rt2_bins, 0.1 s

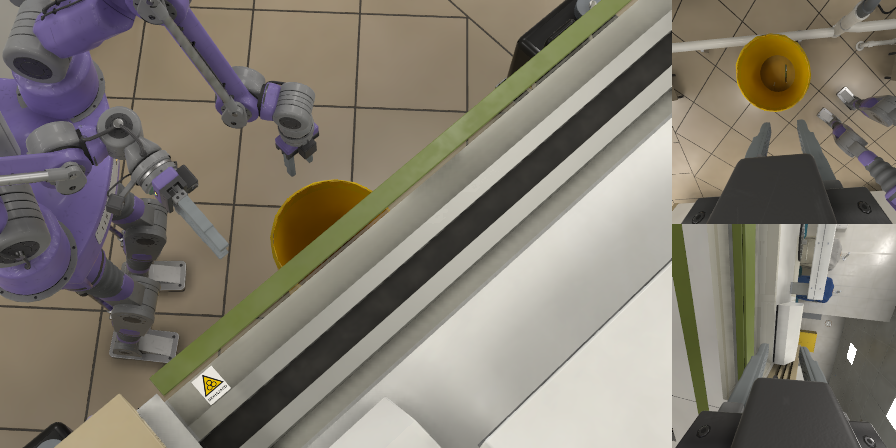R 352 -236 1138, 70 -69 -19, 13 -13 98, 42. L 435 112 726, 0 0 -100, -71 -71 0, 36. Camera 571 -772 2540, -3 38 -92, 100 5 -1

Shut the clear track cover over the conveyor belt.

0 128 128 129 128 128 128 122 128 128 128 128 128 128 141
